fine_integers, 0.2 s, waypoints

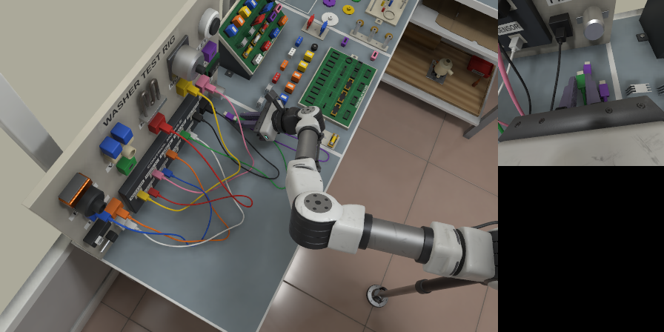R 896 -13 45, 76 31 -57, 38 -93 0, 16. Camera 544 465 1095, 21 -34 -92, -72 -69 9
89621,-1306,4544,-25931,-5067,-13476,1579

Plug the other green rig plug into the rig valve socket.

89391,-1589,6979,-25930,-5069,-13477,0
